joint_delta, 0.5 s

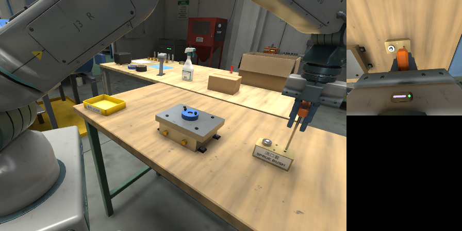R joints 20 49 9 60 -7 72 -34, 690 -174 134, 0 0 -100, 37 -93 0, 17. Torso joints 511. Base. Camera 215 -352 342, 43 78 -46, 88 -47 4

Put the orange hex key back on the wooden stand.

R501505499513499483500483 B500500500
